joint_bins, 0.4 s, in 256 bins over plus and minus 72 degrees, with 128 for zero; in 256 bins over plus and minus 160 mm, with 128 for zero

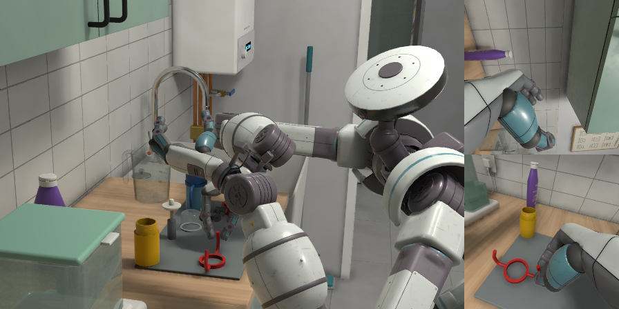R joints 125 30 -77 134 -125 99 -61, 593 79 60, 9 36 -93, 97 -25 0, 2, tips 21 41 153, 24 73 155, 9 54 93. L joints 73 42 -9 130 65 -35 127, 675 129 348, 9 -87 48, -98 1 20, 77, tips 21 -9 153, 30 -107 155, 6 -107 154. Torso joints 274. Base. Camera 658 1563 712, -6 -95 -29, -100 6 2

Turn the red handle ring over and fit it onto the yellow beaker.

128 128 128 128 128 128 128 0 128 130 128 128 125 127 128 128 128 128 128 128 128 128 128 128 166 128 128 128 128 128 128 128 128 128 128 128 128 128
